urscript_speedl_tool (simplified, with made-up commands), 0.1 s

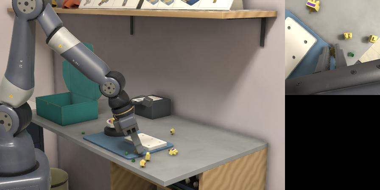R -10 449 1237, 37 93 3, 10 0 -100, 13. Camera 480, 0 22 98, 100 0 0

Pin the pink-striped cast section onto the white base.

speedl(in_tool([-0.007, -0.044, -0.088, 0.06, -0.50, -0.12]), a=5)
rq_move(235)
